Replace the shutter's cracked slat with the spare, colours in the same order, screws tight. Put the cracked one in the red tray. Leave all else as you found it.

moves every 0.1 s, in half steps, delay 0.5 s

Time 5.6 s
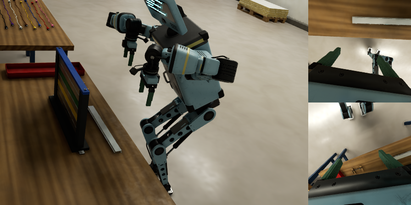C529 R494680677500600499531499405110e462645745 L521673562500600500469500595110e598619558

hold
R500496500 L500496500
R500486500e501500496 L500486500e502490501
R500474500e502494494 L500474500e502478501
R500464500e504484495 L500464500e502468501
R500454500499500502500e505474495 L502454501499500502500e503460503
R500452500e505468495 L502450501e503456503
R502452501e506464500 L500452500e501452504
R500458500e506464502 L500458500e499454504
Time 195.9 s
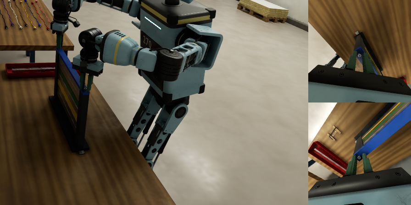C529 R407659630499600500508500400018e426599705 L459659536500600500401500517019e532605511

R500498500500486500488 L500500500500486500488
R500500500502544501500 L500500500500544500500
R500500500502588501500 L500500500500590500500e500498500
R500500500500606500500 L500500500500606500500
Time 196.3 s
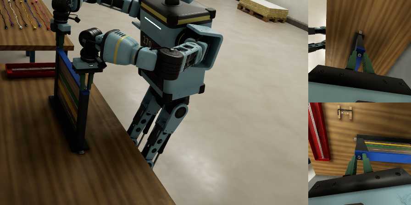C529 R407659630500600500580500440018e425601705 L458659536499600500422499437019e532605511

R500500500500610500500 L500500500500608500500
R501500498500612500497e500490500 L500500500500612500497e500502500
R501500498502612501500 L500500500500612500500
R501500498502610501500 L500500500500610500500
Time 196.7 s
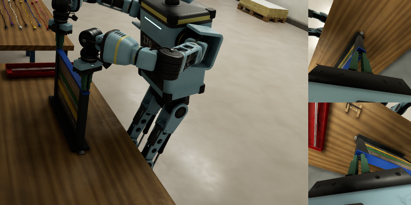C529 R407659630500600500587500451009e426600705 L459659536500600500431499428009e532605511

R501500498499610502500 L500500500500610500500e500500500
R501500498499612502500 L500500500499612502500
R501500498500612500500 L500500500499612502500
R501500496500610500500e503490497 L500500500500612500500e499500502
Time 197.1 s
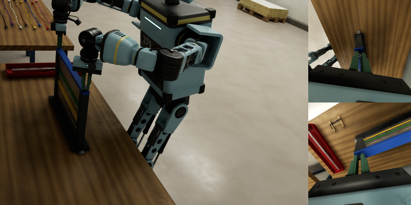C529 R407659631500600500523500403009e426599705 L459659536500600500400500502008e532605511

R501500496500610500500 L500500500498610499500
R501500496500610500500 L500500500498610499500
R501500498500610500500 L500500500500610500500e500500500
R501500498499610502500 L500500500500610500500
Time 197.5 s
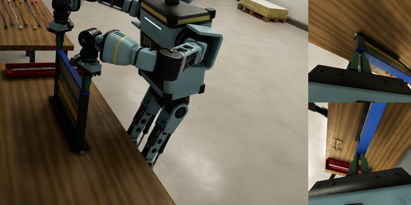C529 R407659631499600500442500419009e426598705 L459659536500600500435500576008e532606511

R501500498501610502500e501488498 L500500500500610500500
R501500498500610500500 L500500500500610500500e501500498
R501500498500612500500 L500500500500612500500
R501500498500612500500 L500500500500612500500
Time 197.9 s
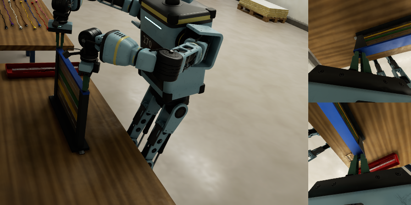C529 R407659631500600501401500489008e426596704 L459659536500600500514500599008e532606511

R501500498500610500500 L500500500499610502500e502500501
R501500498500610500500 L500500500499610502500
R501500496500610500500e503486497 L500500500500612500500
R501500496500612500500 L500500500500612500500
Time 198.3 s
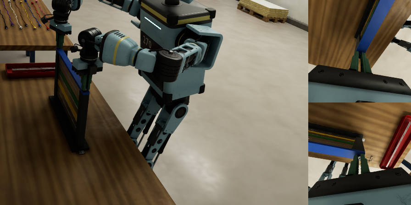C529 R407659631500600500426500567008e426594704 L459659536501600500583499556008e532606511

R501500496500612500500 L500500500500612500500e501498498
R501500496500610500500 L500500500500612500500
R501500496500610500500 L500500500500610500500
R501500496500612500500e504482493 L500500500500610500500e502500501
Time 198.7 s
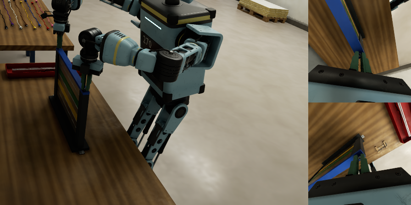C529 R407659631500600500501500600008e427593704 L459659536500600499597500475008e532607511

R501500496500604500500 L500500500499604502500
R499500496500564500500 L500500500500564500500
L500500500500522500500
hold
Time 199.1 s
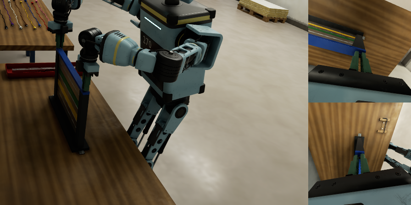C529 R407659631500600500569500573008e427591704 L459659536500600499554499416008e532607511

hold
R500500500500500500500
hold
hold
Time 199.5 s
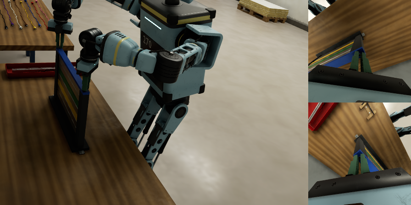C529 R407659631500600500600500501008e428588703 L459659536500600499477499403008e532607511

hold
R499500496498452501510 L501500498500452500510
R499500496498404501500 L501500498502406501500
R501500498498390499500 L500500500502392501500e500498500
R500500500500390500500 L500500500501390498500
